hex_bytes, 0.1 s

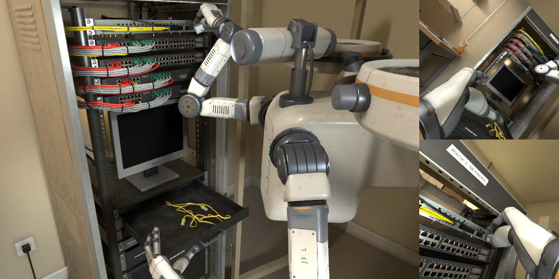R -47 12 1123, -49 37 79, -10 -92 37, 0, tips 16 40 125, 17 52 126, 7 44 68, -10 40 60, -21 40 55. L -92 549 630, 17 -10 98, 92 37 -13, 96, tips 15 12 123, 21 -106 124, 4 -106 125, -13 -107 122, -28 -104 102. Camera 765, 0 38 93, 100 0 0

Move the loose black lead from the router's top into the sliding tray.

79680C7CA7DA7B381CFFF8008008008008008008008007F480180B7EB7FC80A7F1800800800800800800000800800800800800800800800800800800800800800800
